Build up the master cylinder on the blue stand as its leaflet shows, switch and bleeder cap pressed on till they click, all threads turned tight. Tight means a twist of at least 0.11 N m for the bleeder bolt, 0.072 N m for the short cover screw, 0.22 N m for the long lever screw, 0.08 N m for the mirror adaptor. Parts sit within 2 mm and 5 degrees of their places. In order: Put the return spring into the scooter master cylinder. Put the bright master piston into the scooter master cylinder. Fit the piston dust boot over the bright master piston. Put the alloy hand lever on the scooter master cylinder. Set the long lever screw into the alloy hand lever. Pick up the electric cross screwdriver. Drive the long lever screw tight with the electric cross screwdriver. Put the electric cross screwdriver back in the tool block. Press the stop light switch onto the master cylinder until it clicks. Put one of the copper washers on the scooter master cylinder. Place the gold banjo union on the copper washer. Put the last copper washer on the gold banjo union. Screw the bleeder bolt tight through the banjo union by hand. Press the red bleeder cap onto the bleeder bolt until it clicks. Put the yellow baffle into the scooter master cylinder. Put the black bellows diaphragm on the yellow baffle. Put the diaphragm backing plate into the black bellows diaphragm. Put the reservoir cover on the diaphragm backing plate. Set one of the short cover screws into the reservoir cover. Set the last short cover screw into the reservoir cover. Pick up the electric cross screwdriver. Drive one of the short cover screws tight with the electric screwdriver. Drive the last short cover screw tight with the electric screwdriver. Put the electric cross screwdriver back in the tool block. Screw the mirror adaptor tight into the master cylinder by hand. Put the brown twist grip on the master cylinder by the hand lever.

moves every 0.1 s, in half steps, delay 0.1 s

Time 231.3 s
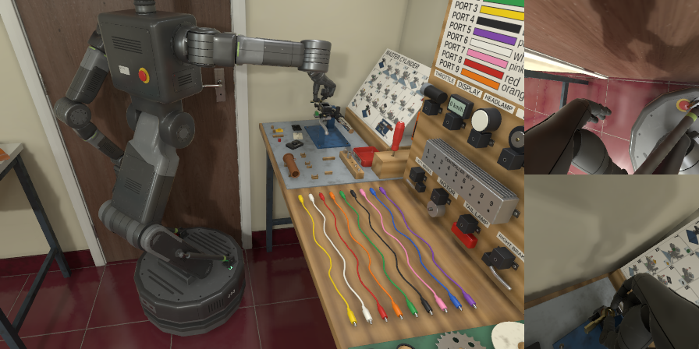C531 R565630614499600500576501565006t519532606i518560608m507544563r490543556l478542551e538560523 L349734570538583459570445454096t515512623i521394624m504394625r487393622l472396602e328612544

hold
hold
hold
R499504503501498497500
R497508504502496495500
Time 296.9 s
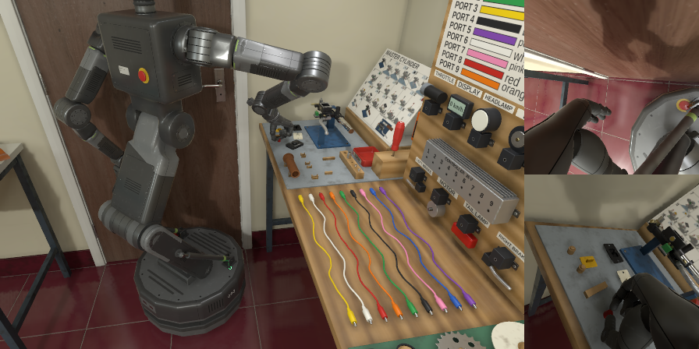C531 R517659577500600499578500563001t518534606i518556608m506543569r490540562l479539556e537567509 L349734570538583459570445454096t515512623i521394624m504394625r487393622l472396602e328612544

Rt501507497m500500497r500500497l501501498
hold
Rm500500497r500501497l500500498
R500492504
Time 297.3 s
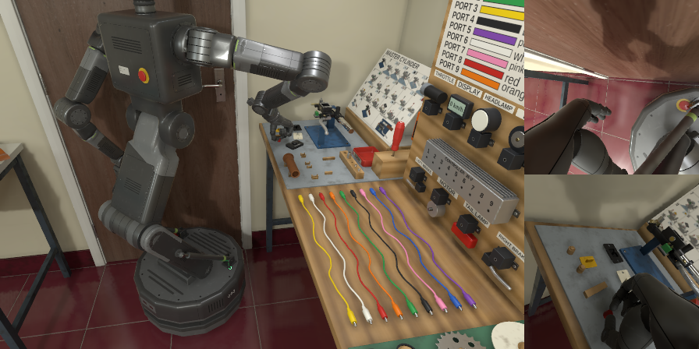C531 R518659577500600499578500563000t518534606i519556608m507543566r490540559l479540554e537567509 L349734570538583459570445455096t515512623i521394624m504394625r487393622l472396602e328612544

R500480504m500501498l500500498
R510468511
R523464520m500501499r499501499l500501499
R542456535
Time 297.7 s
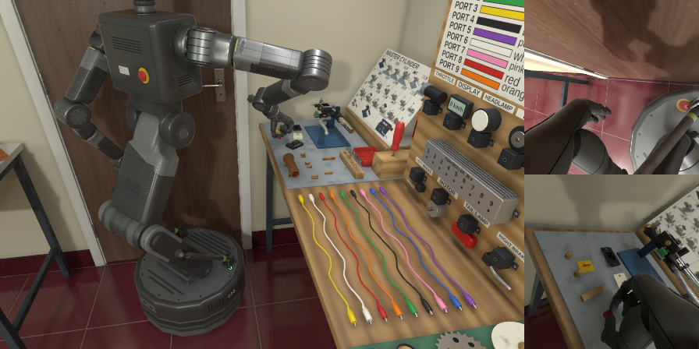C531 R519654579500600499578500563001t518534606i519556608m507544564r490541557l479541552e537565507 L349734570538583459570445454096t515512623i521394624m504394625r487393622l472396602e328612544

R556446546
R567438554m500501499r500502499l500501499e504460509
R571436556e504460513
R569436557499500498500e505460515
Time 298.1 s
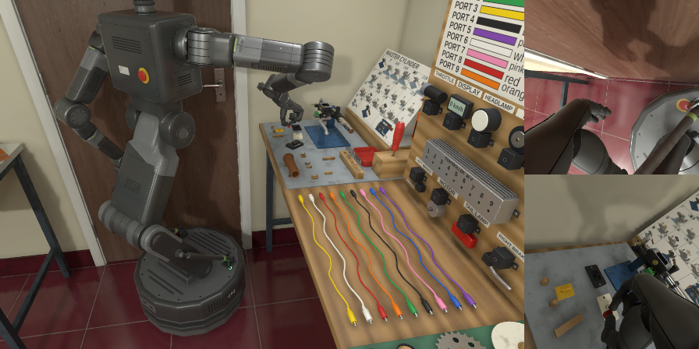C531 R531643588501600499578500563002t518534606i519556608m507545563r490543556l478542551e538558508 L349734570538583459570445455096t515512623i521394624m504394625r487393622l472396602e328612544

R569436557
R572436558
R572440558
R574444559
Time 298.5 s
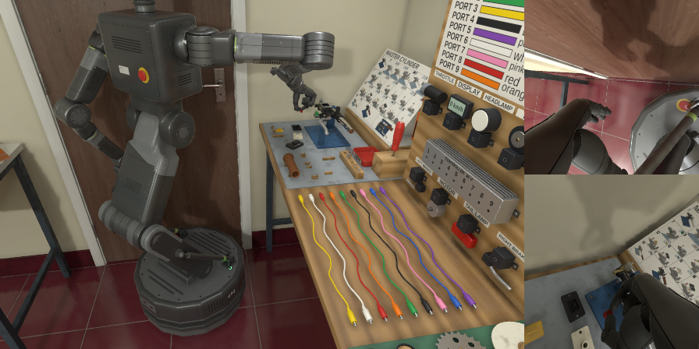C531 R545631599501600499578500563002t518534606i519556608m506545562r490543556l478542551e539552513 L349734570538583459570445454096t515512623i521394624m504394625r487393622l472396602e328612544

R574448559e502476539
R574458559499500498500e502480544
R565470555e497484548
R554488545
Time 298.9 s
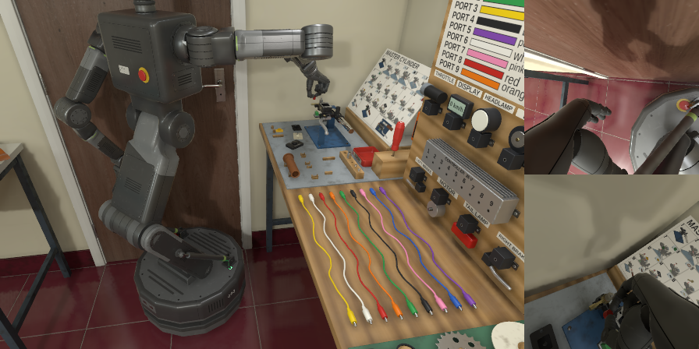C531 R559623610501600498578500563002t518534606i519556608m506545562r490543556l478542551e539548521 L349734570538583459570445454096t515512623i521394624m504394625r487393622l472396602e328612544

R541498533
R523506520
hold
R502502504
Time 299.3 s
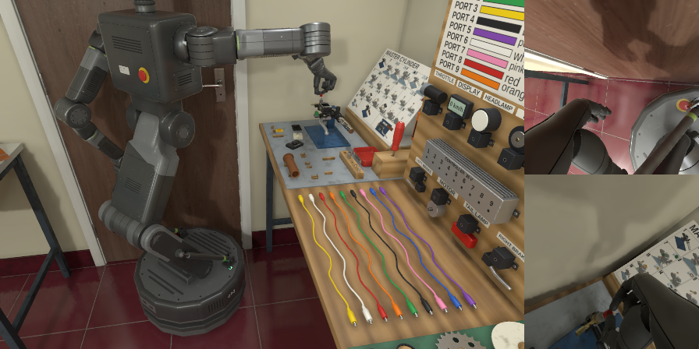C531 R565623615502600498578500563002t518534606i519556608m507545562r490543556l478542551e538549526 L349734570538583459570445455096t515512623i521394624m504394625r487393622l472396602e328612544

hold
hold
R501506502501500497500
R500510500500500496500
R500514500500500496500
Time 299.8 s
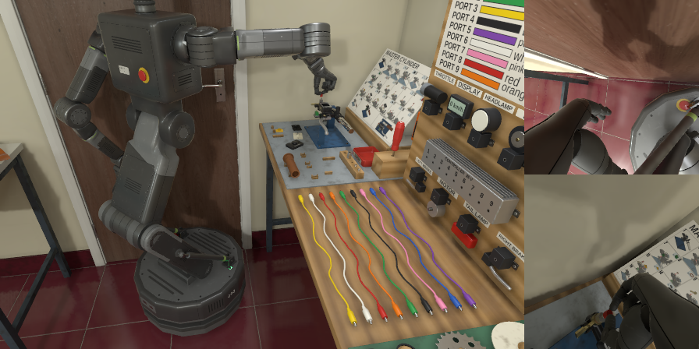C531 R565624615503600499578499563002t518534606i519556608m506545562r490543556l478542551e538549526 L349734570538583459570445455096t515512623i521394624m504394625r487393622l472396602e328612544

R499514503
R499512503
R499510503
hold
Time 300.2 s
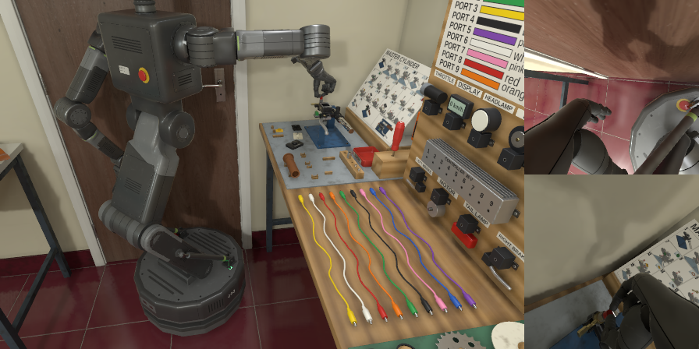C531 R565626615504600499578497563002t518535606i519557608m507545562r490543556l478542551e538550526 L349734570538583459570445455096t515512623i521394624m504394625r487393622l472396602e328612544

hold
R499506503t501508496i501492496
R499508503t501512494i502489494m500500501r500500501l500500501
R499512503t502513493i503488493
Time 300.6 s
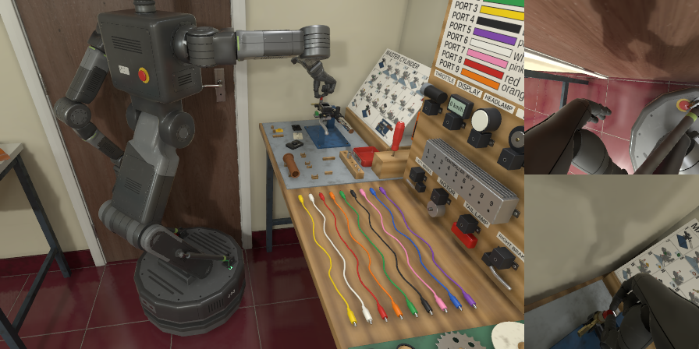C531 R565626615504600499578497563002t517535606i518557608m507545562r490543556l478542551e538551526 L349734570538583459570445454096t515512623i521394624m504394625r487393622l472396602e328612544

R499514503
R498516501r500500499l501500500
R498518501
hold
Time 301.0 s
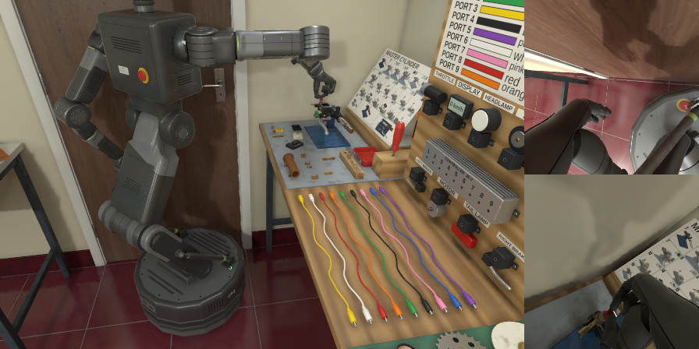C531 R565627615505600500578497563002t517534606i519557608m506545563r490543556l478542551e538551526 L349734570538583459570445454096t515512623i521394624m504394625r487393622l472396602e328612544

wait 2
R498512501
R498506501
R498500501
R498496501
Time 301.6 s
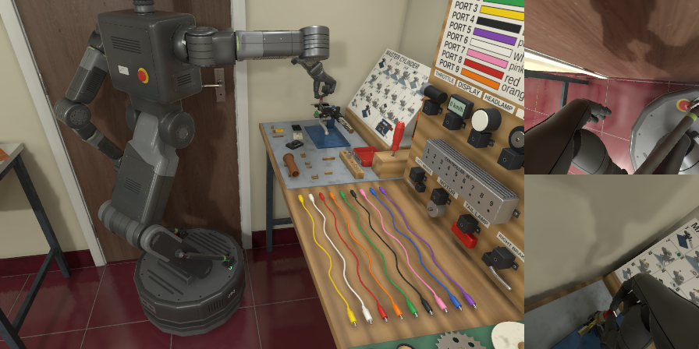C531 R565627615504600499578497563002t517534606i519557608m506545563r490543556l478542551e538551526 L349734570538583459570445455096t515512623i521394624m504394625r487393622l472396602e328612544

R498494501
hold
R499496503t502509495i502491495m500500499
Rt502510494i502490494
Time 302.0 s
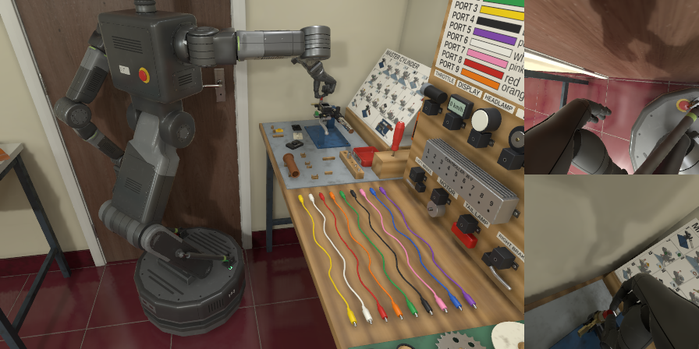C531 R565627614504600499578498563001t518535607i519557608m507545563r490543556l478542551e538551526 L349734570538583459570445455096t515512623i521394624m504394625r487393622l472396602e328612544

Rt502511494i502489494
Rt501506497i501494497
Rt499500500i500499500m500500501
Rt500499500i500501500
Rt500498500i500502500
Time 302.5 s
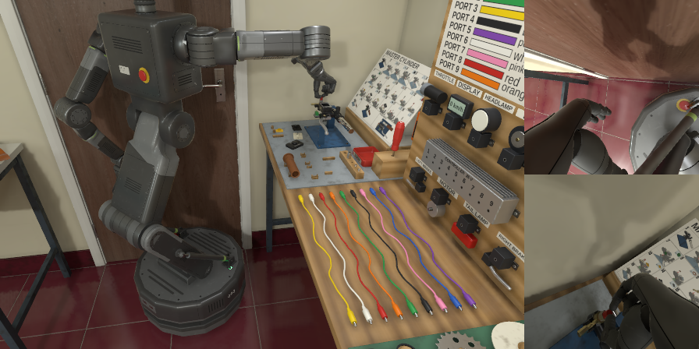C531 R565626615504600499578497563002t517535607i519557609m506545563r490543556l478542551e538551526 L349734570538583459570445455096t515512623i521394624m504394625r487393622l472396602e328612544

Rt500497500i499503500
Rt500496501i499506500m500499503r500499502l500499501
Rt500498500m500498507r500498506l501498505
Ri500503499m500498508r500499504l500499503
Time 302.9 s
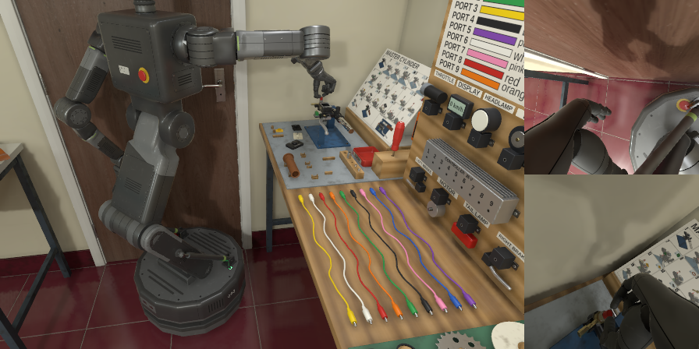C531 R565626615504600499578497563007t518531607i518561608m506545565r490542557l478541552e538551526 L349734570538583459570445455096t515512623i521394624m504394625r487393622l472396602e328612544

Rm500500506r500497504l500498505
Rm500500504r500498504l500499504
R499496503
R499488503
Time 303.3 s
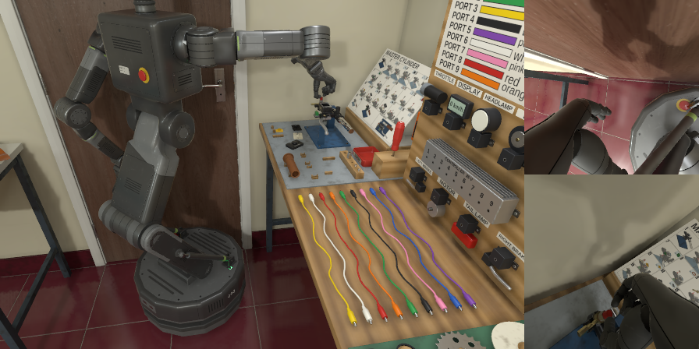C531 R565626614504600499578497563007t517531607i518563608m507543573r490539564l478539558e538551526 L349734570538583459570445455096t515512623i521394624m504394625r487393622l472396602e328612544

R499478503r500500502l501500501
R499466503e502482495
R499464503m500500501r500501501e499478498
R499466503r500501501
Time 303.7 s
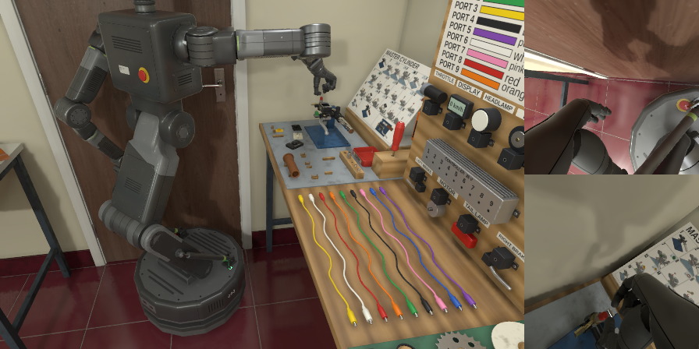C531 R565620615504600499578497563007t518531607i518563608m507543574r490540566l479539559e538548525 L349734570538583459570445455096t515512623i521394624m504394625r487393622l472396602e328612544

R499480503
hold
R501496502
hold
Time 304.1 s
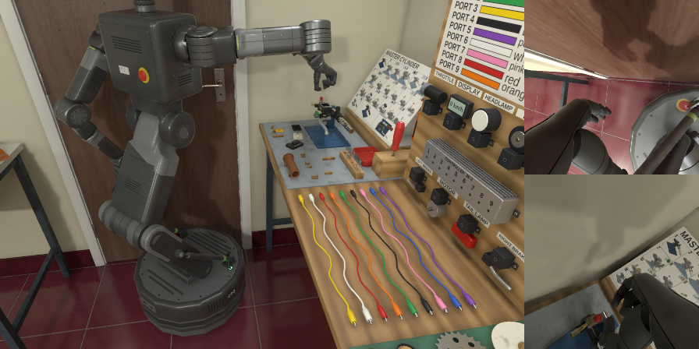C531 R565618614504600499578497563007t518531607i518563608m507543574r490540566l479539559e538546524 L349734570538583459570445455096t515512623i521394624m504394625r487393622l472396602e328612544

hold
R472518498498476501500t500501499i500499500
R444540490499448503500t500505498i500496498m500500498r500500498l500500499
R415562482498422505500t500501500i500499500m500501500r499500500l500500501
R403570479498412505500t501505498i501496498m500500498r500500499l500500499e503514461
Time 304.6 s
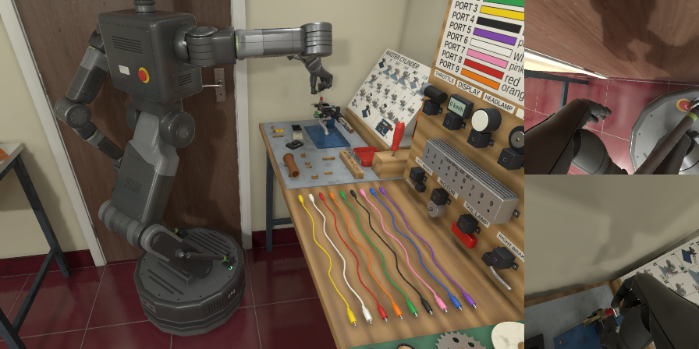C531 R556624612503600499557499582003t518534605i518561607m507543573r490540565l479539559e539549519 L349734570538583459570445455096t515512623i521394624m504394625r487393622l472396602e328612544

R394574479500414504500t500499501i500500501m500500501r500500501l500500501e501512479
R396574480500428504500t500501500i500498500m499500500r501500500l500500499
R396574480500446504500t499498501i499501501m500500501r500500501l500500501
R399572481499462503500
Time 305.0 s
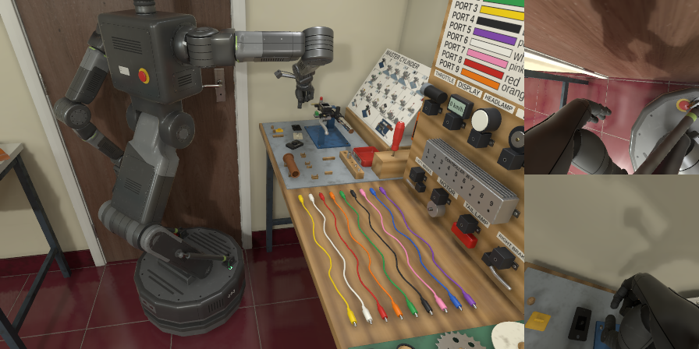C531 R536638608501600500511500599002t518534606i518560607m506543574r491540566l479539559e539552516 L349734570538583459570445455096t515512623i521394624m504394625r487393622l472396602e328612544

R411562484501476502500i500501501
R428550487501486502500
R448538490
R464524496
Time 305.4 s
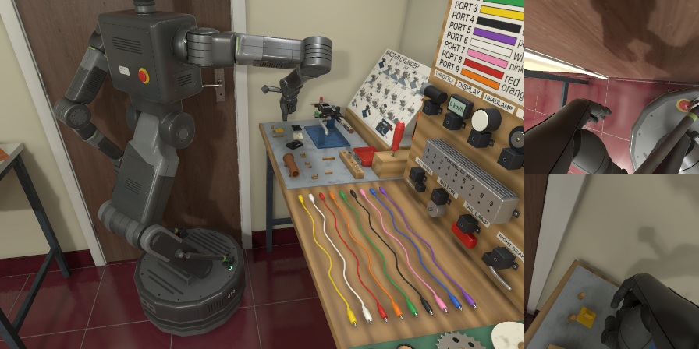C531 R521649604500600500499500600004t517533606i518561608m507543574r490540566l478539560e539560516 L349734570538583459570445454096t515512623i521394624m504394625r487393622l472396602e328612544

R481512498
hold
hold
R502498504500498500500
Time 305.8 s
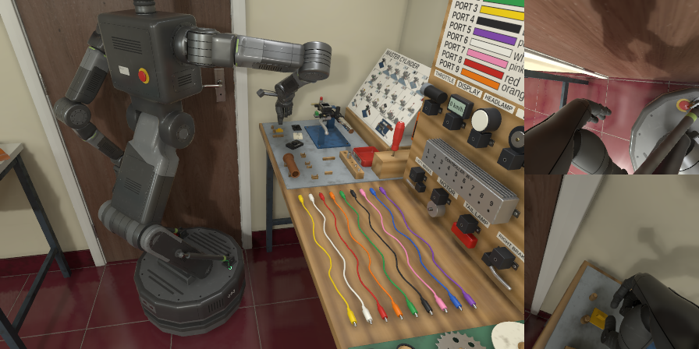C531 R518651604500600500499500600004t517533606i518561608m507543574r490540566l478539560e538562516 L349734570538583459570445455096t515512623i521394624m504394625r487393622l472396602e328612544

hold
hold
hold
R499516503
R501532502500498500500
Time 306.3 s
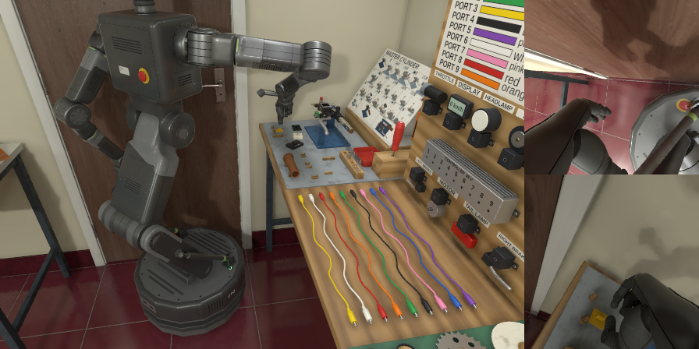C531 R519651604500600500498500600004t517533606i518561608m507543574r490540566l478539560e538562517 L349734570538583459570445454096t515512623i521394624m504394625r487393622l472396602e328612544

R501538502
R504530503500498500500
R502522504
R499516503
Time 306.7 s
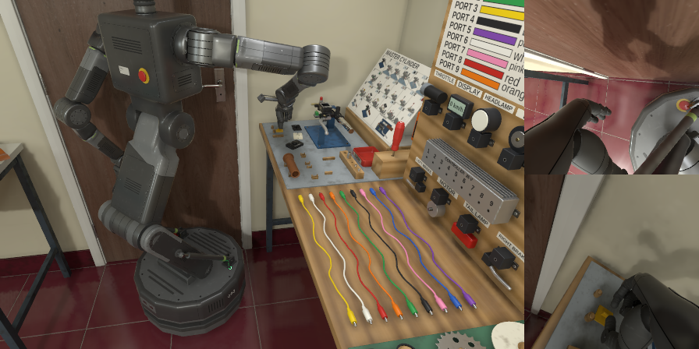C531 R519657604500600500497500600004t517533606i518561608m507543574r490540566l478539560e538565518 L349734570538583459570445455096t515512623i521394624m504394625r487393622l472396602e328612544

R499508503
hold
hold
R501500502
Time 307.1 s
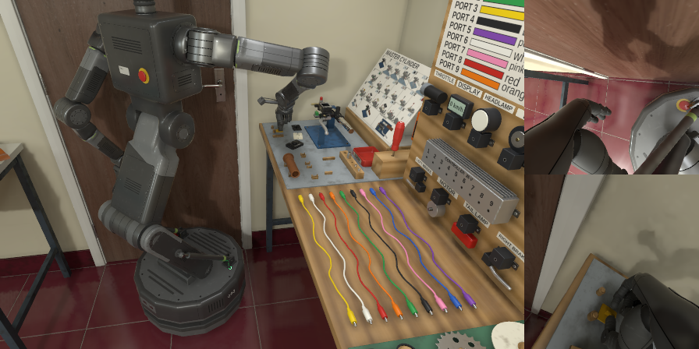C531 R519659604500600500497500600004t517533606i518561608m507543574r490540566l478539560e537566519 L349734570538583459570445455096t515512623i521394624m504394625r487393622l472396602e328612544

hold
Rt500505500i500495500
R501500502
Ri500495500
Ri501495500
Ri501495499
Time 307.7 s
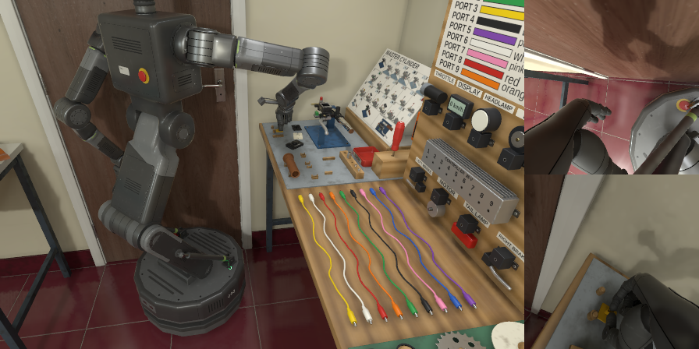C531 R519659604500600500497500600000t517538606i519555608m507543574r490540566l478539560e537566519 L349734570538583459570445455096t515512623i521394624m504394625r487393622l472396602e328612544

Rt500501500
Rt500498500i500499499
Rt501501498i500497498m500500499r500500498l500500499
Rt501503498i501496498m500500497r500500497l501500497
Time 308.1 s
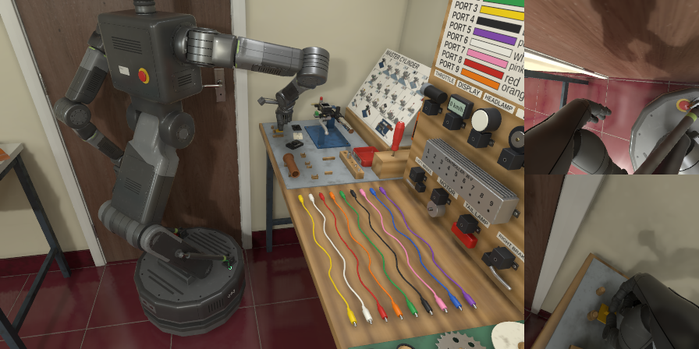C531 R519659604500600500497500600000t517537606i519552607m507543574r490540566l478539560e537566519 L349734570538583459570445455096t515512623i521394624m504394625r487393622l472396602e328612544

Rt501503499r500500497
Rt500503499m500500497r500500497l501500497
Rt500504499i500496498m500500497r500500497
Rm500500497r500500497l500500498
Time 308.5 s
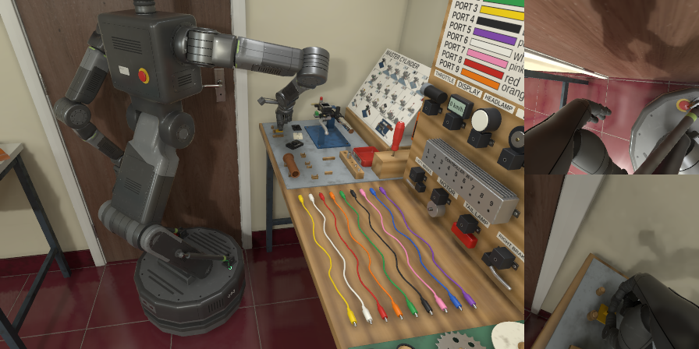C531 R519659604500600500497500600000t518538606i520552608m507543570r490540562l479539556e537566519 L349734570538583459570445455096t515512623i521394624m504394625r487393622l472396602e328612544

Rt500504498m500500497r500500497l500500498
hold
Ri501495497m500500497r500501497l500501498
hold
R501498502m500500497l500501498
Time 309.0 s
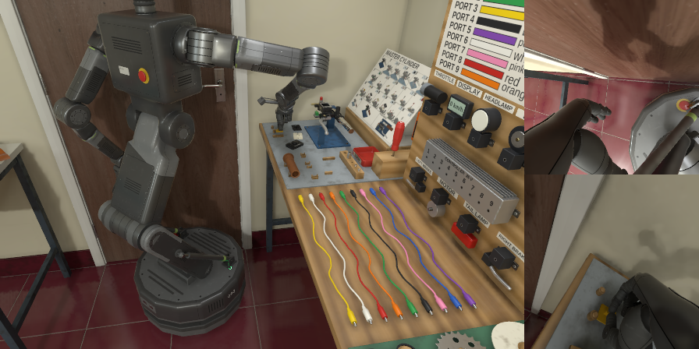C531 R519659604500600500497500600000t517538606i519552608m507543566r490540558l479540553e537566519 L349734570538583459570445455096t515512623i521394624m504394625r487393622l472396602e328612544

R501488502m500501498r499501499l500501498
R501476502
R505464502500502500500
R513456500500510500500m500501499r500501499
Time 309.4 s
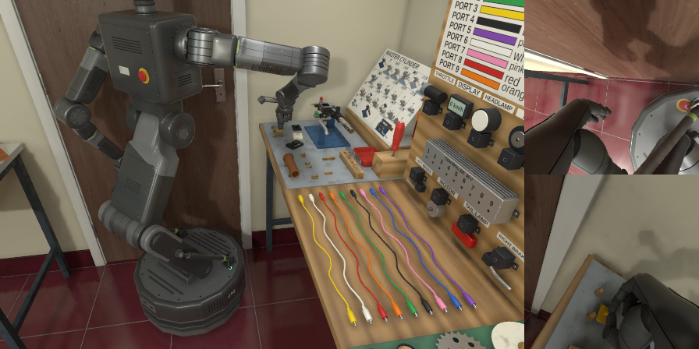C531 R519656604500600500497500600000t517538606i519552608m507544563r490541557l478541551e538564517 L349734570538583459570445455096t515512623i521394624m504394625r487393622l472396602e328612544

R532444497500526500500e503474474
R554434496498544501500
R569430495498558501500
R575434494498566501500
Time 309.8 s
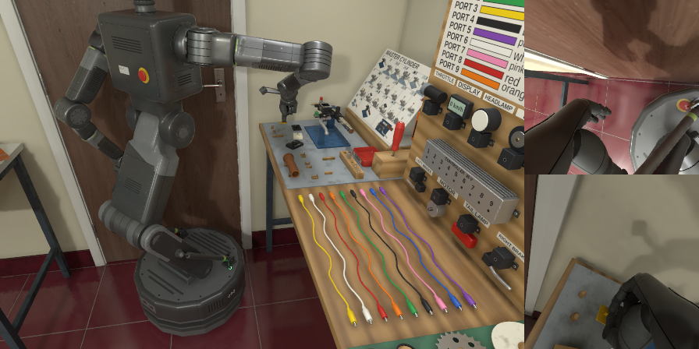C531 R526645603500600500517500599000t517538606i519552608m507545563r490542556l478541551e538559511 L348734570538583459570445455096t515512623i521394624m504394625r487393622l472396602e328612544

R578436495500572500500
R580438494500574500500
R580442494500574500500
R581448493498574501500e503484514
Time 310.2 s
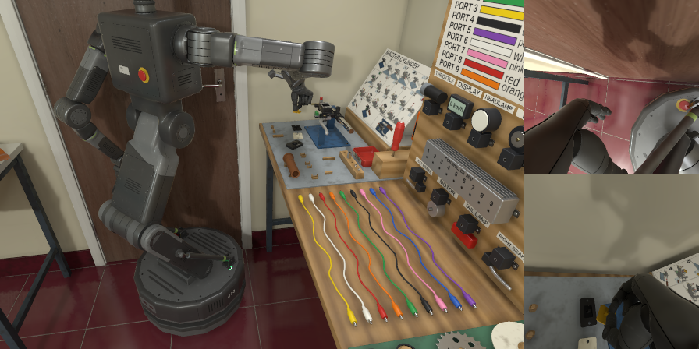C531 R542633602499600500561500579000t517538606i519552608m507545563r490542556l478541551e538558508 L349734570538583459570445454096t515512623i521394624m504394625r487393622l472396602e328612544

R580456494497574499500e504482530
R581462496497574499500
R573478495497568499500
R567488496498560501500
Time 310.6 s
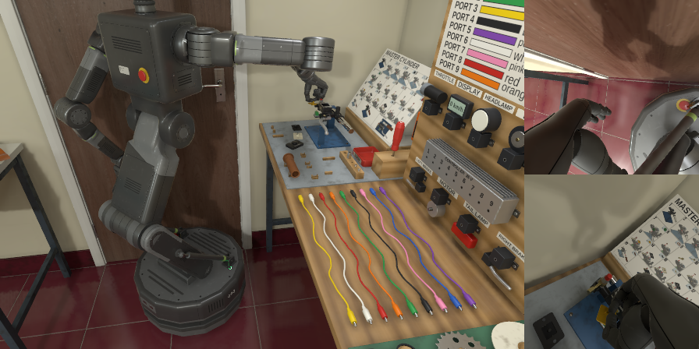C531 R557624600499600500592501540000t517538606i519552608m507545563r490542556l478541551e539555514 L349734570538583459570445454096t515512623i521394624m504394625r487393622l472396602e328612544

R552502496497544499500
R537510497497530499500
R518510500
R505504502500504500500
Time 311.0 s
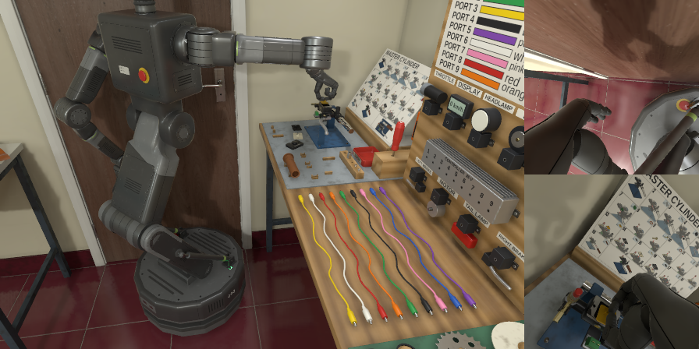C531 R567625599498600500599502513000t517538606i519552608m507545563r490542556l478541551e539556519 L349734570538583459570445454096t515512623i521394624m504394625r487393622l472396602e328612544

hold
hold
hold
hold
